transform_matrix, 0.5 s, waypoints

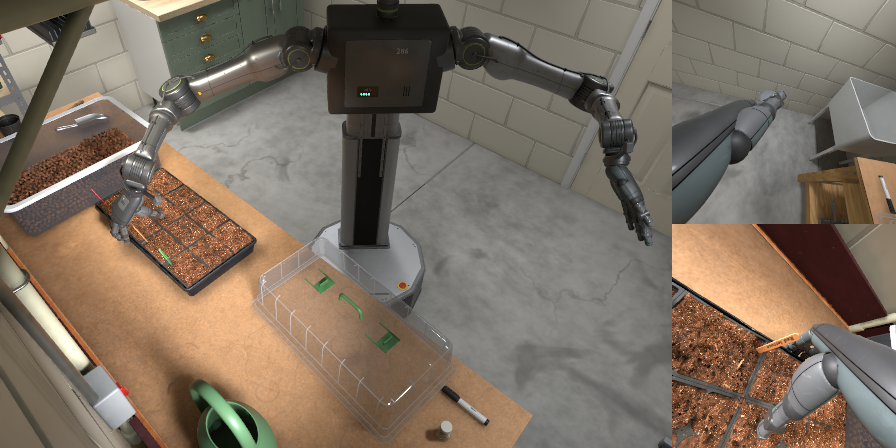R 403 -794 927, -34 11 -94, 54 -79 -29, 114, tips 18 -13 147, 24 125 148, 4 125 149, -15 128 144, -33 123 122. L 628 559 1140, 51 -55 -67, -44 -83 35, 33, tips 67 -124 89, 31 -166 121, 5 -182 121, -21 -172 116, -48 -146 102. Camera 1492 -207 2075, -69 3 -73, 3 100 1
right matrix: 0.769 0.544 -0.336 0.403 0.605 -0.788 0.109 -0.794 -0.206 -0.287 -0.936 0.927; gripper: 0.114; thumb: 0.018 -0.013 0.147; index: 0.024 0.125 0.148; middle: 0.004 0.125 0.149; ring: -0.015 0.128 0.144; little: -0.033 0.123 0.122
left matrix: 0.741 -0.440 0.507 0.628 -0.117 -0.829 -0.547 0.559 0.661 0.346 -0.666 1.140; gripper: 0.033; thumb: 0.067 -0.124 0.089; index: 0.031 -0.166 0.121; middle: 0.005 -0.182 0.121; ring: -0.021 -0.172 0.116; little: -0.048 -0.146 0.102

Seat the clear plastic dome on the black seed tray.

right matrix: 0.792 0.511 -0.335 0.362 0.576 -0.806 0.134 -0.692 -0.201 -0.299 -0.933 0.926; thumb: 0.018 -0.013 0.148; index: 0.025 0.125 0.148; ring: -0.014 0.124 0.145
left matrix: 0.740 -0.440 0.508 0.628 -0.117 -0.829 -0.547 0.560 0.662 0.346 -0.665 1.140; thumb: 0.066 -0.124 0.089; index: 0.032 -0.169 0.117; ring: -0.021 -0.173 0.116
